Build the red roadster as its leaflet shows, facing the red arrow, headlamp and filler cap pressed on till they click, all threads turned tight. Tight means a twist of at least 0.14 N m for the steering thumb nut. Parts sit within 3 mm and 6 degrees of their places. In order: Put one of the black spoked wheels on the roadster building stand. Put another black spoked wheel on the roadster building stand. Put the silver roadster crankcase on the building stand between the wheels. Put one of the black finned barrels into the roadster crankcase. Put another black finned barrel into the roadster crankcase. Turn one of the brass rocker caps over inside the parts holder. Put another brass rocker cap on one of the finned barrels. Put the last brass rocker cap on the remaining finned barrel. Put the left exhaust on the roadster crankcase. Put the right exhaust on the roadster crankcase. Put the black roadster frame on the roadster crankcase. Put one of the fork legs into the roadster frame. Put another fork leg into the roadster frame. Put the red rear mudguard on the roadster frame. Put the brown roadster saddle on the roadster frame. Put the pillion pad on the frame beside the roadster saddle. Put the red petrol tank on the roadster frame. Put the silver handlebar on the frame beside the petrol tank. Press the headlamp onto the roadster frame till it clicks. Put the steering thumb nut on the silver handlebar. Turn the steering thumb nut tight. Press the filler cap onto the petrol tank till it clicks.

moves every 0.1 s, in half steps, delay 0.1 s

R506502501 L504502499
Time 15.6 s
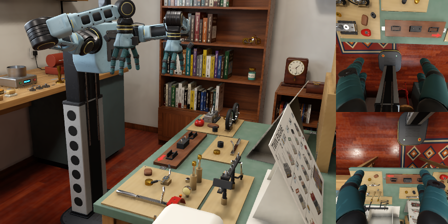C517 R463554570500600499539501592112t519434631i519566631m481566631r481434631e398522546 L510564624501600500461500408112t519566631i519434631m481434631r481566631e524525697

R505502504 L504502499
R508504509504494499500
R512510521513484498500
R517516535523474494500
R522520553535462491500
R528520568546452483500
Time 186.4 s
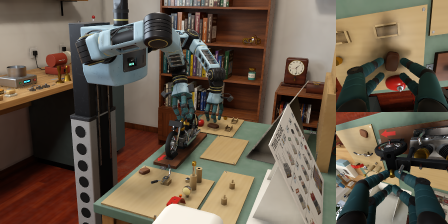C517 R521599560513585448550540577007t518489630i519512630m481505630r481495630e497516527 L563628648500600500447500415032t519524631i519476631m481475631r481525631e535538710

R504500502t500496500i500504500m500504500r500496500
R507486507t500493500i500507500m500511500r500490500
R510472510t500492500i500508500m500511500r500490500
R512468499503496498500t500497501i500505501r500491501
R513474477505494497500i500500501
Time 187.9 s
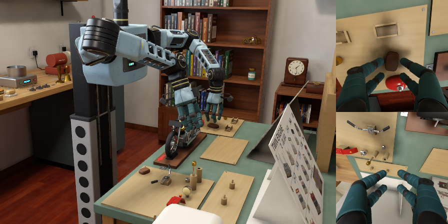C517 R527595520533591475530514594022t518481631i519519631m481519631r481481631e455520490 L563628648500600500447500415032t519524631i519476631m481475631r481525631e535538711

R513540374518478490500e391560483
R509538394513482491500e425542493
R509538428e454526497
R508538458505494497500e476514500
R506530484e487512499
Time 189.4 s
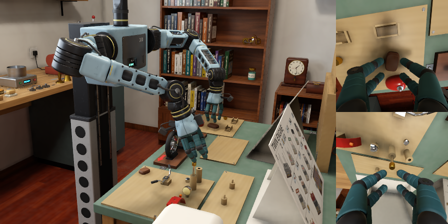C517 R530608494542591493516500599020t519482631i519518631m481518631r481482631e439531486 L563628648500600500447500415032t519524631i519476631m481475631r481525631e535539711

R502530503
hold
hold
R501506502
hold
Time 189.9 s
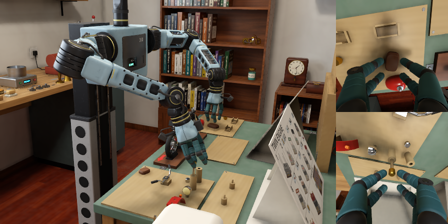C517 R530613494542591493516500599020t519482631i519518631m481518631r481482631e440532486 L563628648500600500447500415032t519524631i519476631m481475631r481525631e535539711

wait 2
R504502502500502500500t500505500i500495500m500494500r500505500
hold
Rt500505500i500495500m500494500r500506500
Rt500505500i500495500m500494500r500506500
Rt499500500i500499500m500494500r500505500
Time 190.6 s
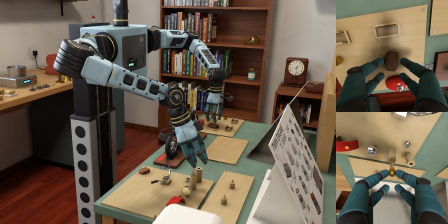C517 R530613494542591493517500599012t519487631i519514631m481513631r481487631e440532486 L563628648500600500447500415032t519524631i519476631m481475631r481525631e535539711

Rm500494500r500506500
Rm500494500r500506500
Rt500502499i500497499m500498499r500502499
Rt500510496i500486494m500488494r500511494
Rt500517492i500475487m500478486r500522486
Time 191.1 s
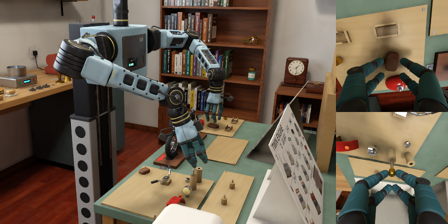C517 R530613494542591493517500599012t518486631i519514631m481507632r481493631e440532486 L563628648500600500447500415032t519524631i519476631m481475631r481525631e535539711

Rt500521489i500468481m500471480r500528481
Ri500469482
R502500503
R502494503
R502484503
R501474502
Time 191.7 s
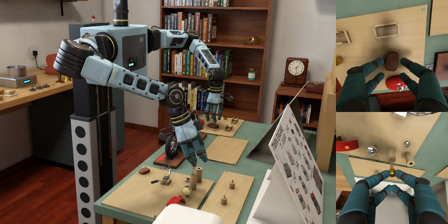C517 R530612495542590493517500599008t518489630i519512631m481505630r481495630e440532486 L563628648500600500447500415032t519524631i519476631m481475631r481525631e535539711

R501464502
R504454502
R504450502
R504448502
R502448506498498501500
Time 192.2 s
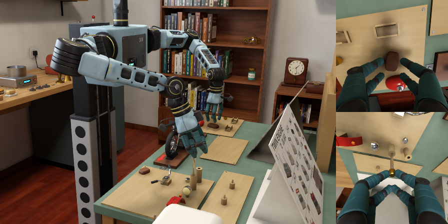C517 R530604494542590493517500599008t518489630i519512631m481505630r481495630e437531486 L563628648500600500447500415032t519524631i519476631m481475631r481525631e535539711

R501450516
R500456542495500503500
R497462573492502506500e503484501
R494462604486502507500e520476501
R489462624482502510500e542468505
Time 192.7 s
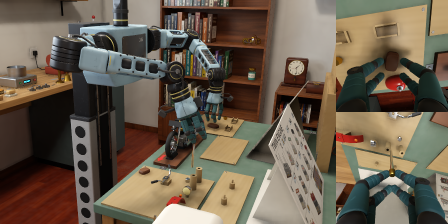C517 R529595501541591490517503599008t518489630i519512631m481505630r481495630e437529487 L563627648500600500447500415032t519524631i519476631m481475631r481525631e535539711

R487460636480502509500e560466510
R487460640480502509500e577458517
R487460643482504510500e587450525
R487460643482504510500
R487460643482504510500
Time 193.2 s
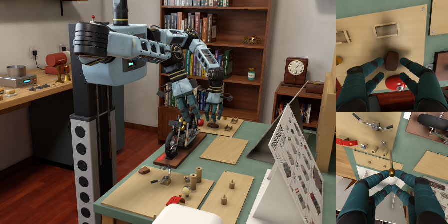C517 R526586527535591477518517597007t518489630i519512631m481505630r481495630e452520490 L563628648500600500447500415032t519524631i519476631m481475631r481525631e535538710

R487460643480502509500
R487460643480502509500
R485460644481502508500t501519491m500473482
R487460643481502508500e595454610
R486460638482502510500e582458616
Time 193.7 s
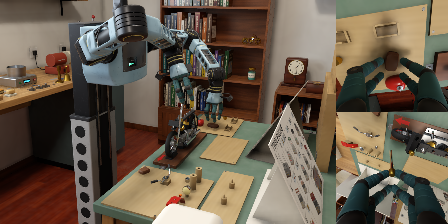C517 R522578554530589464519531593008t519489630i519512631m481505630r481495630e478509506 L563628648500600500447500415032t519524631i519476631m481475631r481525631e535538710

R489466622484502509500e562466608
R490476599487502506500
R493496563
R494514533497500502500
R496518512
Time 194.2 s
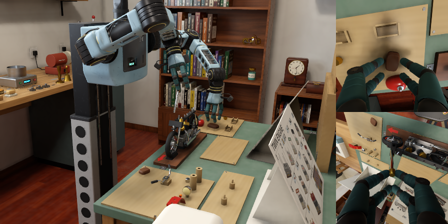C517 R519572574526586455519541589008t519489630i519512631m481505630r481495630e492503529 L563628648500600500447500415032t519524631i519476631m481475631r481525631e535538710

hold
hold
hold
hold
hold
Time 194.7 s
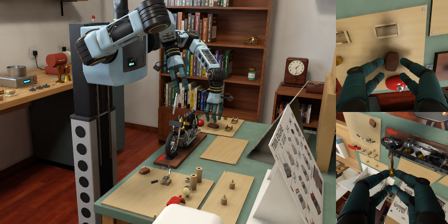C517 R518574575525586455519541589008t519489630i519512631m481505630r481495630e494504530 L563628648500600500447500415032t519524631i519476631m481475631r481525631e535538710

R502510496503498501500
R502516492506498498500
R500522490
R499524491
R500522493
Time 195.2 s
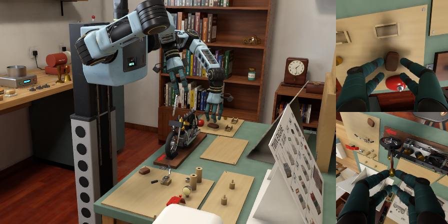C517 R518576574527587458518538591008t519489630i519512631m481505630r481495630e493505528 L563628648500600500447500415032t519524631i519476631m481475631r481525631e535538710

R501520494
R502516496
R501516497
R501514497
R501514497
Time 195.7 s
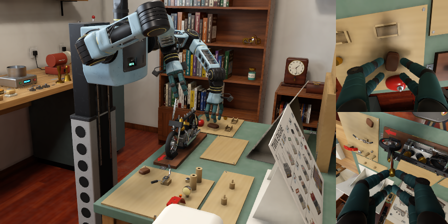C517 R518579572527587458518538591008t519489630i519512631m481505630r481495630e493506527 L563628648500600500447500415032t519524631i519476631m481475631r481525631e535538710

hold
Rt499518491i500469481
hold
hold
R502512496
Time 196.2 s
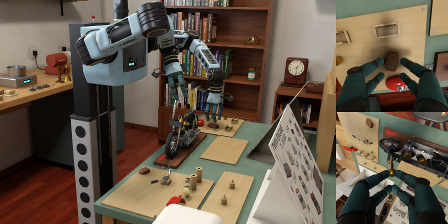C517 R517581572527587458518538591008t518489630i519512631m481505630r481495630e493507527 L563628648500600500447500415032t519524631i519476631m481475631r481525631e535538710

R502524492501500502500
R500540486
R496550481501500504500
R495556479
R492558478501502504500
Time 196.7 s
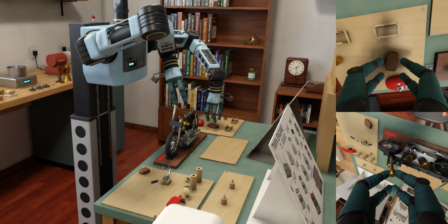C517 R517586569526587459518538591008t518489630i519512631m481505630r481495630e494509525 L563628648500600500447500415032t519524631i519476631m481475631r481525631e535538710

R494554480
R495550482
R495542486e491510477
R496534488e491506480
R497526492
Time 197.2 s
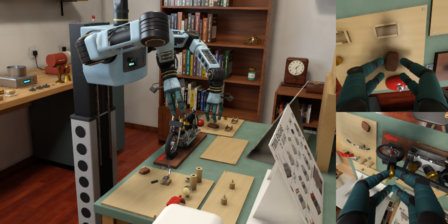C517 R515596565524588459518538591008t518489630i519512631m481505630r481495630e494514523 L563628648500600500447500415032t519524631i519476631m481475631r481525631e535538710

R499520496
R501514497
hold
hold
hold
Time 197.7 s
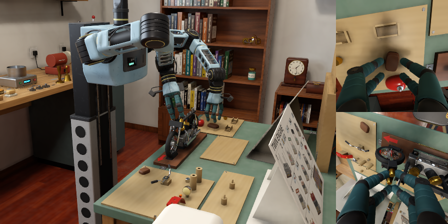C517 R514599564524588459518538591008t518489630i519512631m481505630r481495630e495515523 L563628648500600500447500415032t519524631i519476631m481475631r481525631e535538710

hold
R504502502500500500500t500509496i500483492m500485492r500514492
Rt500501500i500501500m500499500r500499500
Rt500498500i500502500m500502500r500498500
R504500502t500496500i500504500m500504500r500496500
R507486507t500493500i500506500m500511500r500491500
R511470512t500492500i500506499m500511500r500490500
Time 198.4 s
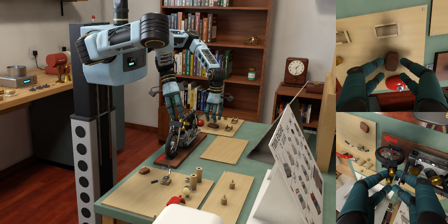C517 R514599564524588459518538591013t518486630i519515631m481507631r481492630e495515522 L563628648500600500447500415032t519524631i519476631m481475631r481525631e535538710

R512458511500504500500t500497501i500504500r500492501
R512456499503510501500i500501500m500505500
R509472467506524501500i500499501r500497501
R506490431511538502500i500499500
R502510390516556501500i500499500m500501500
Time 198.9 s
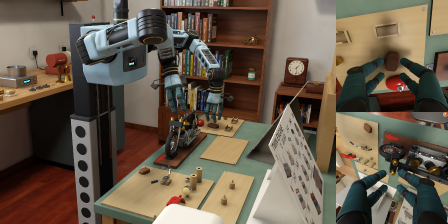C517 R515591563521589459524536590023t518481631i519520631m481518631r481482631e493512521 L563628648500600500447500415032t519524631i519476631m481475631r481525631e535538710

R498522360518568502500e392518378
R496530343521578502500e373524379
R495532334521582502500
R492534330521582502500
R493536328521584502500
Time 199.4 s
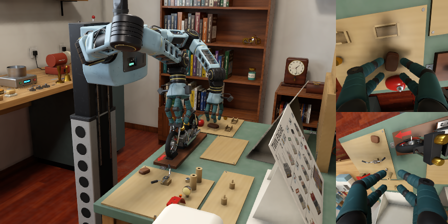C517 R515595538504594465559526576022t518481631i519519631m481519631r481481631e475516501 L563628648500600500447500415032t519524631i519476631m481475631r481525631e535538710

R492540326520584498500
R491542324519584492500e377542451
R491544324516584489500
R492546326514584485500e401548473
R490548327513584484500
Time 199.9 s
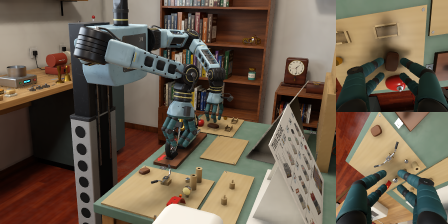C517 R512603501490598484594514530022t518481631i519519631m481519631r481481631e453524489 L563627648500600500447500415032t519524631i519476631m481475631r481525631e535538711

R490548327512584482500
R489546333510580483500
R489542343510574483500
R491536368508564487500
R495532397506550488500
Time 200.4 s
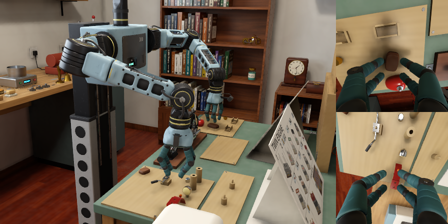C517 R510612469495600498597504477022t518481631i519519631m481519631r481481631e444531487 L563627648500600500447500415032t519524631i519476631m481475631r481525631e535538711

R498534433502532492500
R502536464499518496500
R503528486
hold
hold
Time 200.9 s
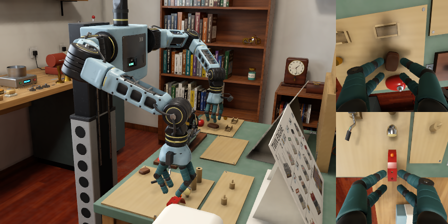C517 R510618458499600501591501459022t518481631i519519631m481519631r481481631e445535487 L563628648500600500447500415032t519524631i519476631m481475631r481525631e535538711

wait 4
R502500503
R501500504
hold
hold
hold
R501510502t501495500i500504500m500505500r500496500
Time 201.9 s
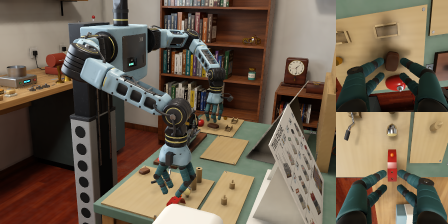C517 R509618458499600500591501459022t518481631i519519631m481519631r481481631e445535487 L563628648500600500447500415032t519524631i519476631m481475631r481525631e535538711

R501516502
R503524501r500496500
R503526501499500498500e507506500
R502534503
R502538503
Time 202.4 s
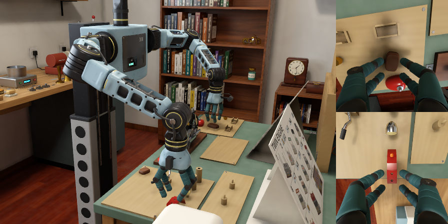C517 R509621458500600500591500459031t519476631i519523631m481524631r481477631e446536487 L563628648500600500447500415032t519524631i519476631m481475631r481525631e535538711

R501538504
R501532502
R501522502
hold
hold
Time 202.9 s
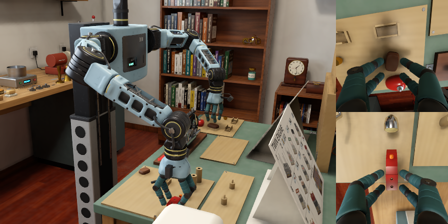C517 R510627458500600500591500459031t519476631i519523631m481524631r481476631e448537487 L563628648500600500447500415032t519524631i519476631m481475631r481525631e535538711

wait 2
Rt500505500i500495500m500496500r500506500
hold
Rt500505500i500495500m500496500r500506500
Rt500505500i500495500m500496501r500505500
Rt500502499i500498499m500499500r500503499
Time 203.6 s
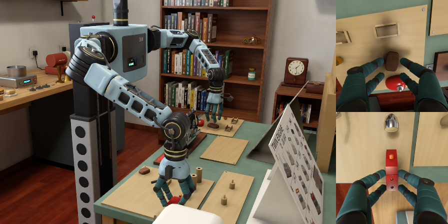C517 R509627458500600500591500459023t519481632i519520631m481521631r481481632e448538487 L563628648500600500447500415032t519524631i519476631m481475631r481525631e535538711

Rt500506498i500491497m500492498r500510497
R502502503t500510496i500483494m500484494r500517493
Rt500513495i500479492m500480492r500521491
R502492503i500480492
R502478503i500481492
R502462503
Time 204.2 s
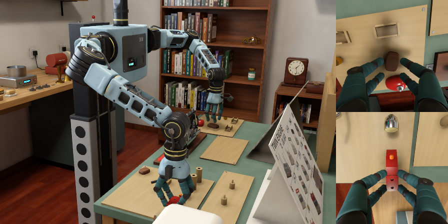C517 R509627458500600500591500459019t519483630i519518631m481519631r481482631e448538487 L563628648500600500447500415032t519524631i519476631m481475631r481525631e535538711

R503452508
R503448515
R507446527
R510444549
R514440580
